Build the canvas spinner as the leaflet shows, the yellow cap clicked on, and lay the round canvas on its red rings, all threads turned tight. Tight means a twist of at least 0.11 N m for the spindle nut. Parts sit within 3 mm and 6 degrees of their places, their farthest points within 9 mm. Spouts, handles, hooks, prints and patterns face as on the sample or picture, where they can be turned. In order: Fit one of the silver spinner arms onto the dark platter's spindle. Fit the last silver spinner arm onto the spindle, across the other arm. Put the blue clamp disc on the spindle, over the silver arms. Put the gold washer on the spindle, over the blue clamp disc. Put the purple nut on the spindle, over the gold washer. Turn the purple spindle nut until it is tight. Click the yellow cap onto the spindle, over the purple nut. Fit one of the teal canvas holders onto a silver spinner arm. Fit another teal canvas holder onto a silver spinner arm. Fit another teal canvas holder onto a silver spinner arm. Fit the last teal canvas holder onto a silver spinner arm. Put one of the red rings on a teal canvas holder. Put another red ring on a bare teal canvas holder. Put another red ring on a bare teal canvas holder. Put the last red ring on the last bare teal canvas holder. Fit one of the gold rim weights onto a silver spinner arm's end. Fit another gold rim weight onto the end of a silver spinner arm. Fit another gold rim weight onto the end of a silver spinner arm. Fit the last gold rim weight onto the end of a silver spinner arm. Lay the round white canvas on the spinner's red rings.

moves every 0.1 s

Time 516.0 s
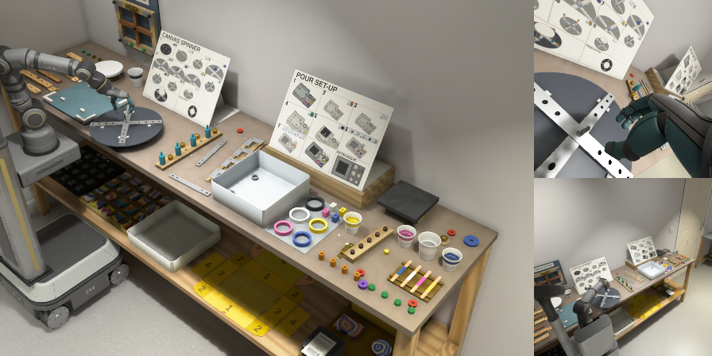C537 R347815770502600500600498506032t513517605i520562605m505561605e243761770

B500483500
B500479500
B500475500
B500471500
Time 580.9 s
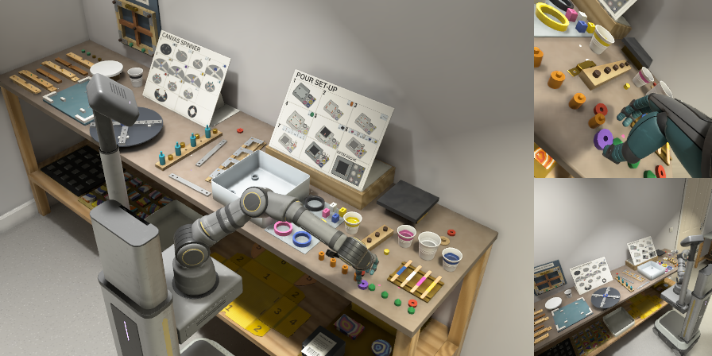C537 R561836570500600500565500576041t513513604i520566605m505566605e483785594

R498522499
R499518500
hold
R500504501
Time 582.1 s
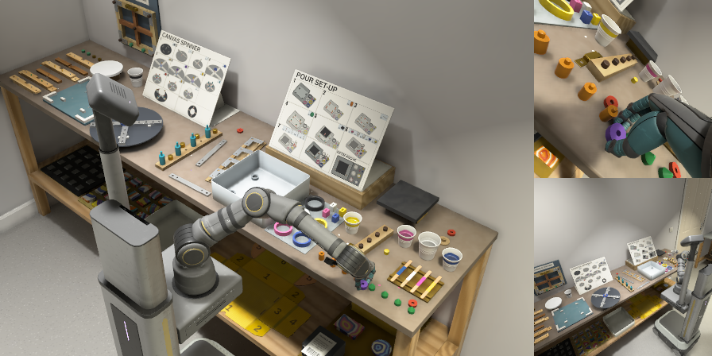C537 R561844569499600500565500576024t512519605i520555606m505556606e485787595

Rt502515495i499494497m500495497
Ri499494498
Rt501514496i499491498m500492497
hold
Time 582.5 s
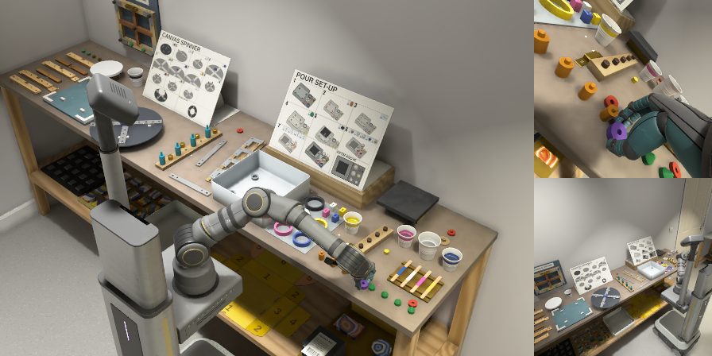C537 R561844569499600500565500576022t513522604i520556605m505557605e485787595

hold
R500488500t501512497i499493498m499493498
R500476500t502510498i499495499m499494498
R500464500
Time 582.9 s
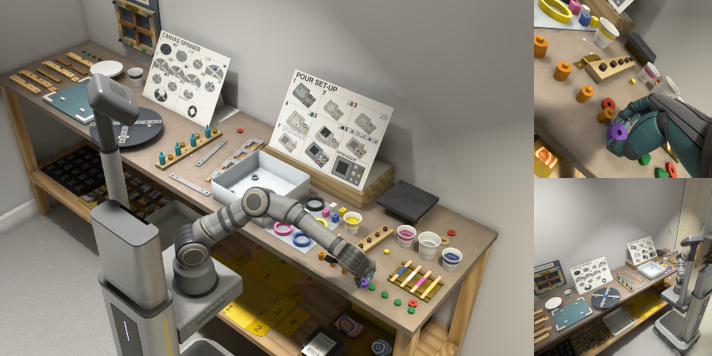C537 R561840569499600500565500576022t512521604i521555605m505557605e484786594

R500460501
R501464501
R500473500
R500485500
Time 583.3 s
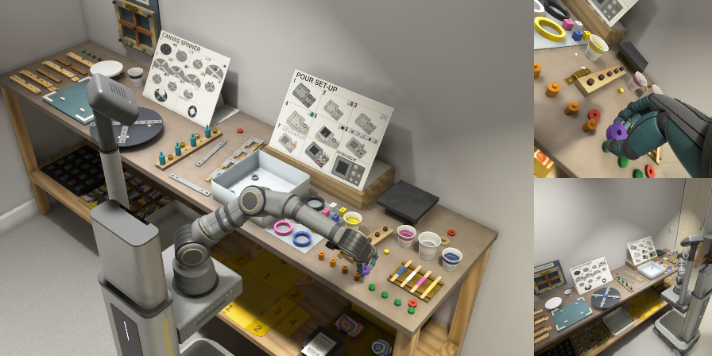C537 R561828569499600500566500576023t513521604i521556606m505557605e482783592

hold
hold
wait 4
R501501500
hold
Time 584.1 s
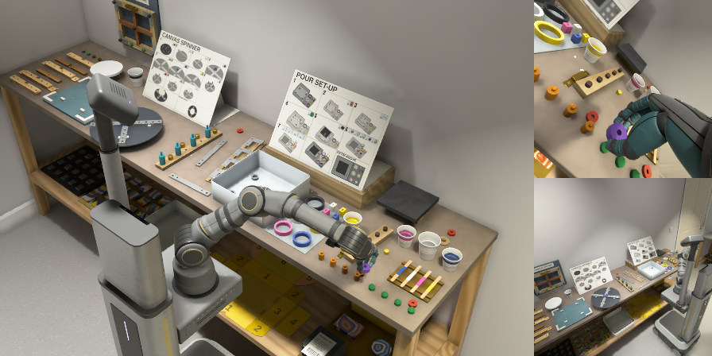C537 R561826569499600500565500576023t513521604i521556606m505557605e482783592

hold
hold
hold
B501506500
B502516500
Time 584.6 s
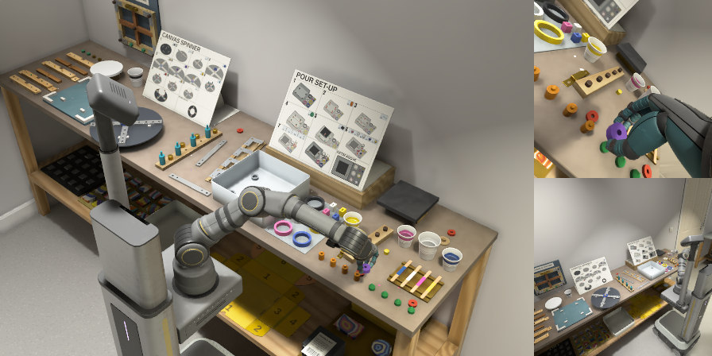C537 R561827570499600500565500576023t513521604i521556606m505557605e482783592

B503527500
B505537500
B506547500
Rt500511498i499494498m501495499 B507555499
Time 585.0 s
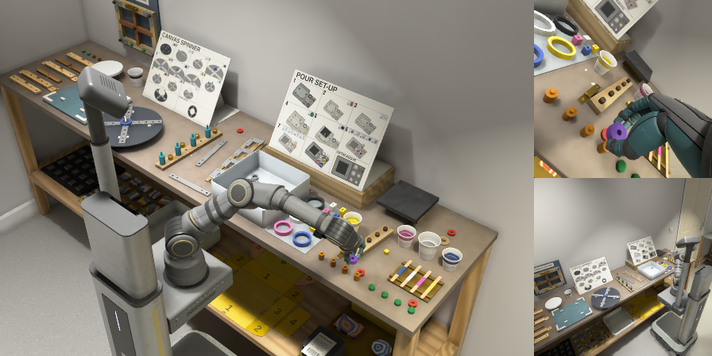C537 R551827581499600500565500576023t513521604i521556606m505557605e471783604

B508561499
B509565500
B509567500
B508567499
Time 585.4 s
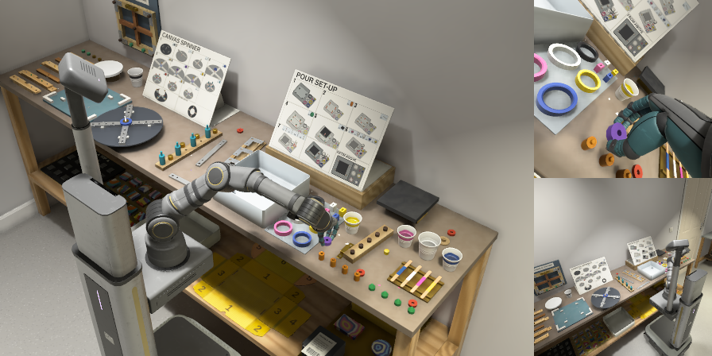C537 R535827599499600500566500576023t512521605i520555605m506557606e453783624

B508565499
B508562500
B508557500
B506550499
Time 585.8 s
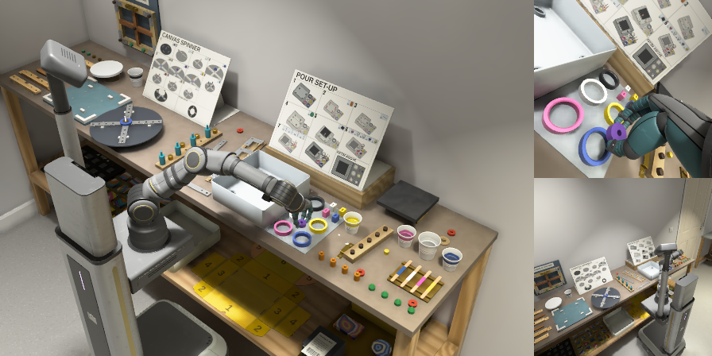C537 R514826621499600500566500575023t512521605i521555605m506557606e435783644

Rt502511497 B505541499
B504531500
B503520500
hold
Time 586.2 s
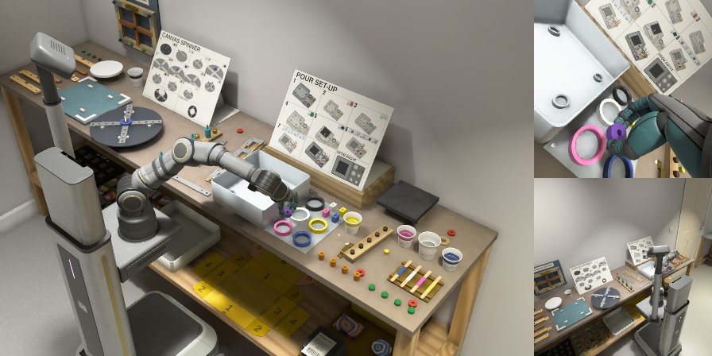C537 R505826631500600500566500575023t512521604i521555605m506557606e426783654

R501500499
hold
hold
hold
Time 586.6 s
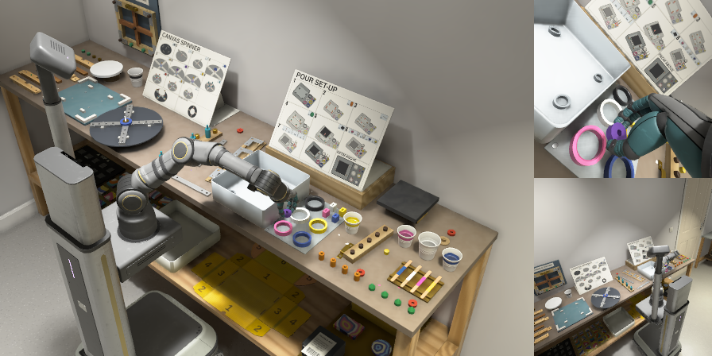C537 R504826631499600500566500575023t512521604i521555605m506557606e426783654

R495486505500498500500t503511498m499494498
R488473512500496500500
R475469524500493500500
R463475536500489500500
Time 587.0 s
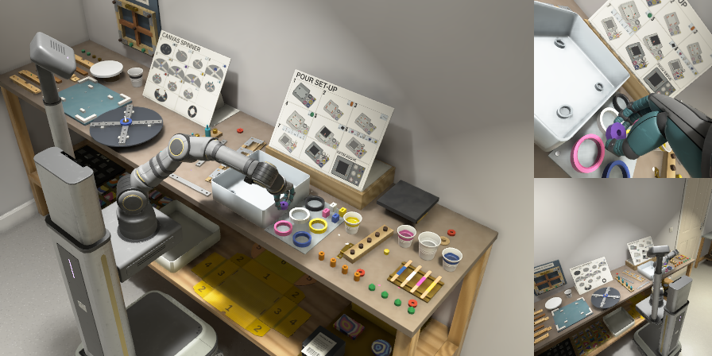C537 R500819635500600500563500578023t514520605i521555605m505556605e422779656

R455485544500487500500
R452492546500486500500t501514497i498493499m500494498e452469521
R451498547500485501500t501515496i498493498
R451500547500485501500t501515496i498492498m500493497
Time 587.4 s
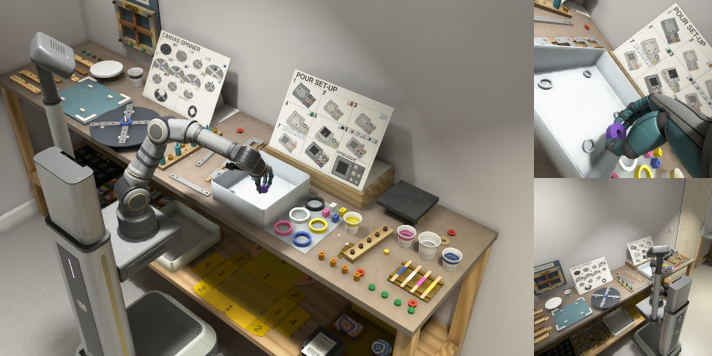C537 R483815651500600500548500587022t514521605i520555606m505556605e404767664

R451501547500485501500
R451501546500485501500i499492498
R451502546500484501500t500515496
R451501546500484501500
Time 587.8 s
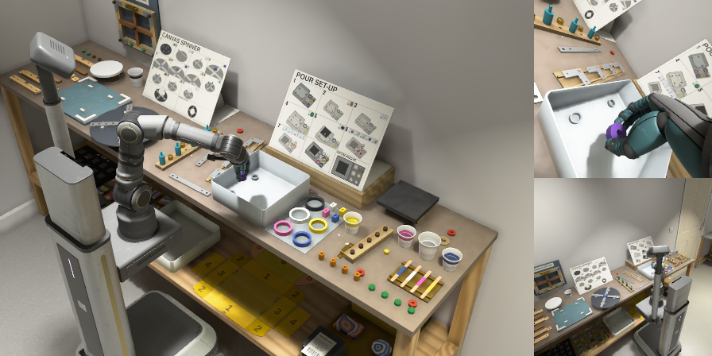C537 R465816668500600500531500595022t514521605i520555606m505556605e383760651

R451501546500485500500
R452500546500485500500
R452500547500485500500
R452500547501485501500
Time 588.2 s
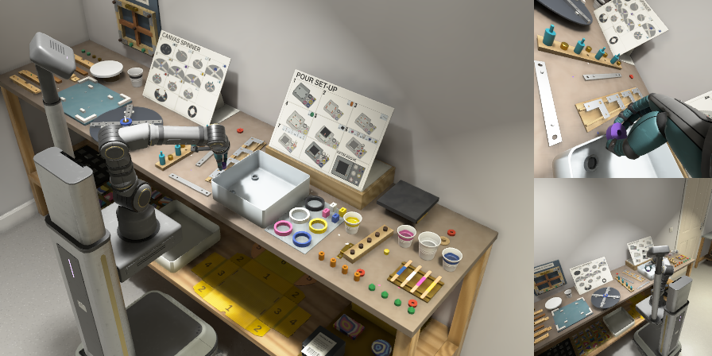C537 R447816684501600499512501599022t513521605i520555606m505556605e372762636

R451501546501486501500
R452501546501486501500
R452501546500485501500
R452500547500485501500
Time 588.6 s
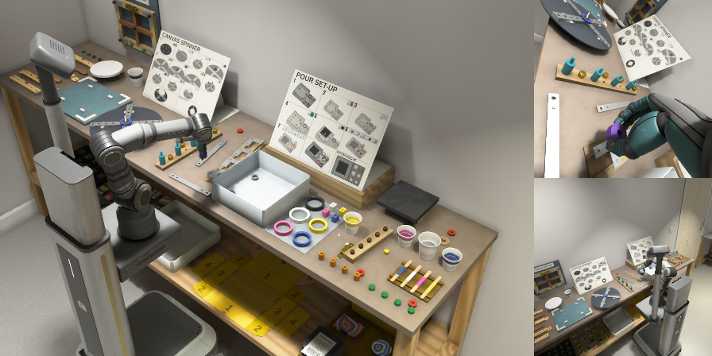C537 R428817701501600499494501600022t513521605i520555606m505556605e369764631

R452500547501485501500
R452501546501485501500
R452501546501485501500
R452501546500485501500
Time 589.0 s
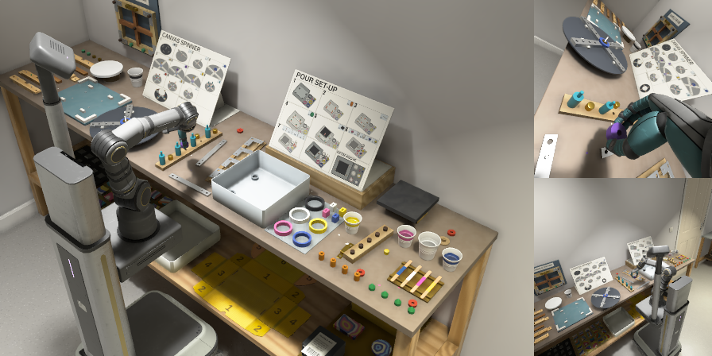C537 R410817718500600499475501597022t513521605i520555606m505556605e371763633

R452501547500485501500
R453501547501486501500
R453501547501486501500
R452501547501485501500
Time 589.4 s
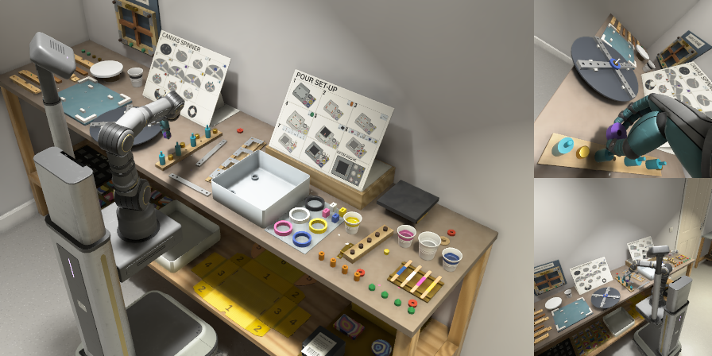C537 R392817734500600499458501591022t513521605i520555606m505556605e375761641

R452501547501485501500
R452501547501485500500
R453500547501486500500
R452501547501485501500
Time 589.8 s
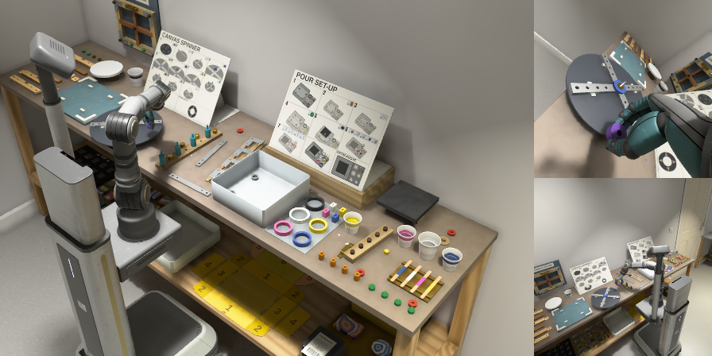C537 R374818751501600499441501581022t513521605i520555606m505556605e376759656

R452501547501485501500
R453501547501485501500
R454502547501486501500
R457504544500487501500
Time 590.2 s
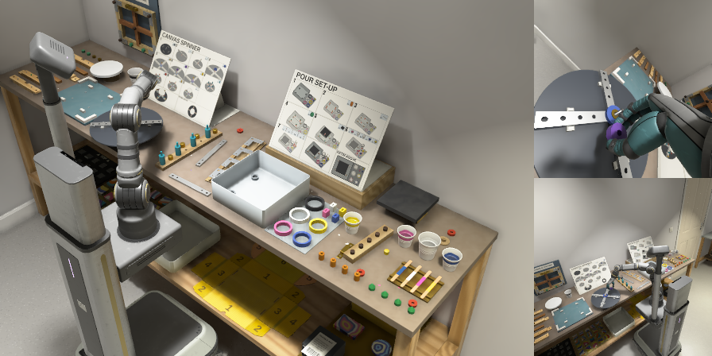C537 R355818768500600500427500568022t513521605i520555606m505556605e375763674

R466506535500490501500
R477507525501493500500
R488504514501496500500
R496502506t500511498i500495499m500495499
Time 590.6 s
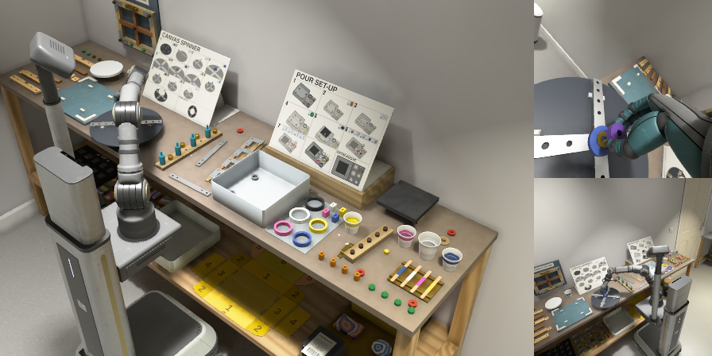C537 R345820777500600499420501560022t513521605i520555606m505556605e373768686

hold
Rm500495498
Rt501511497
hold
